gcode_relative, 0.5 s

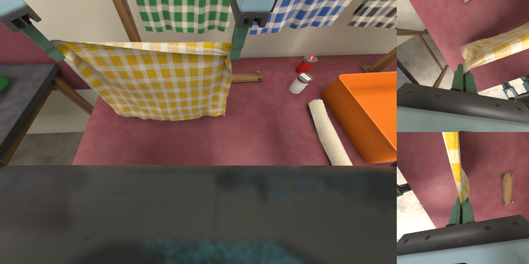R 487 -85 1085, -1 0 -100, 100 1 -1, 3. L 481 331 1085, 7 -1 -100, -59 -81 -4, 2. Base. Head 0 63. Camera 183 0 1274, 45 0 -89, 0 -100 0

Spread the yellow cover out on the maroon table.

T1 G91 G1 X19.0 Y0.3 Z-20.5 A0.1 B-0.3 C0.0 S2.9
T2 G91 G1 X21.2 Y1.7 Z-20.1 A-1.3 B-4.2 C12.0 S2.9
